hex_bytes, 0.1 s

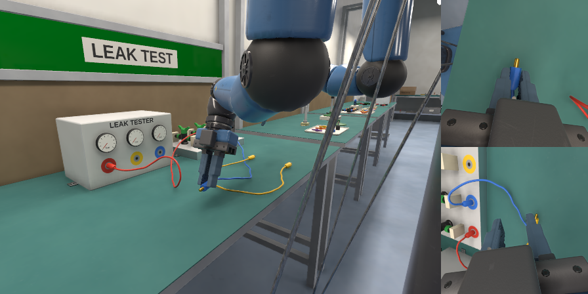R 148 126 921, -24 90 37, 86 37 -34, 34. L -32 216 520, -20 91 -37, -85 2 52, 15. Base. Camera 1078, 0 25 97, 100 1 0

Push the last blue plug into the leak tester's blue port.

800800800800800800A3680C8467717BA7BF8D1FEE800800800
